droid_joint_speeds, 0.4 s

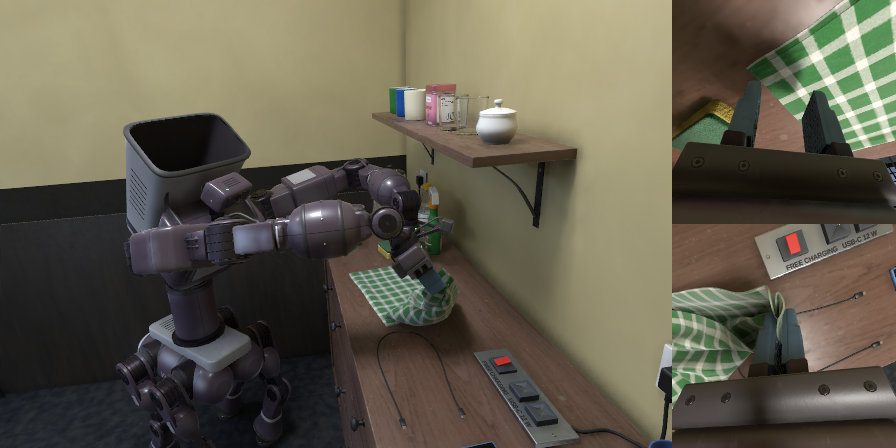R joints 146 34 -95 43 -84 58 8, 996 7 1058, 59 18 -79, 51 -84 20, 3. L joints -49 124 90 96 102 -84 42, 713 385 930, 0 0 -100, 14 -99 1, 41. Torso joints 64. Camera 1368 -771 1509, -60 73 -33, 79 62 -6

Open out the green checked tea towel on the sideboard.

[0.01, 0.00, 0.00, 0.00, 0.00, 0.00, 0.00, 1.00, 0.07, 0.04, -0.27, 0.00, -0.01, 0.22, -0.02, 0.56, -0.002]
